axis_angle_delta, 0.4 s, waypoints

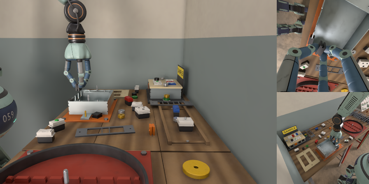R 310 63 112, 1 0 -100, 97 -22 1, 9, tips 0 -19 148, 7 6 147, -7 6 147. Base. Camera 464 -718 271, 8 97 -24, 100 -8 0

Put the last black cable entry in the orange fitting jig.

position: -2.4 3.0 -2.2; rotation: 0.05 0.06 1.00 7.7; gripper: 0.0; thumb: 0.0 1.3 -0.6; index: -0.4 -0.8 -0.4; middle: 0.4 -0.8 -0.4
base: -0.1 0.0 0.0
